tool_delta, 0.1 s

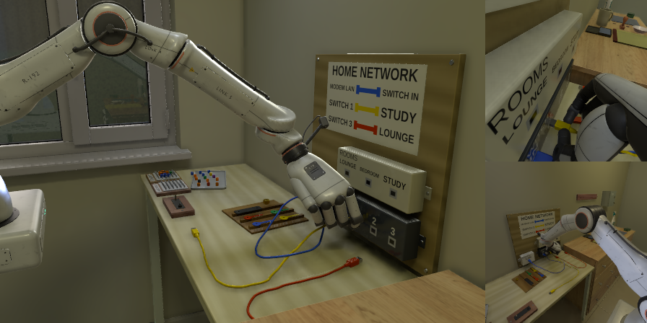R 241 393 890, 38 90 21, 36 6 -93, 1, tips 26 50 154, 26 81 156, 9 64 88, -14 62 79, -31 59 72. Base. Camera 462, 0 26 97, 100 0 0

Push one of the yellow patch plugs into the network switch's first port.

R502500501500500500499t501506498i502492496m500500500r500500499l501500501 B500500500
